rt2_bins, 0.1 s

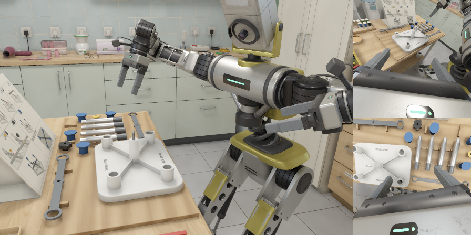R 352 -292 227, 38 0 -93, 0 -100 0, 110. L 257 286 276, 37 -83 -41, -91 -41 0, 110. Base. Camera 784 669 507, -52 -78 -35, -83 55 2

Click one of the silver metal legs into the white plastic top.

0 128 128 128 128 128 128 0 128 128 128 128 128 128 0 130 128 126
